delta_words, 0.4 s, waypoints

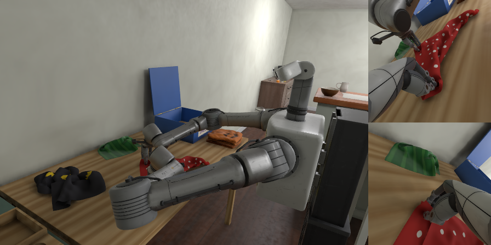R -168 629 1215, 1 100 -1, -26 1 97, 9, tips 16 37 134, 25 62 135, 6 62 135, -11 60 132. L -75 623 951, 0 100 0, 32 0 -95, 0, tips 19 -50 133, 28 -55 136, 5 -51 136, -11 -52 131. Base. Camera 1426, 2 31 95, 100 -7 0

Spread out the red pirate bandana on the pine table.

R left 1 down 1 away 1 tipaway 0 close 9t501506500i500491500m500492500r500491499 L right 0 open 1t505464477i490527486m500513492r500500500
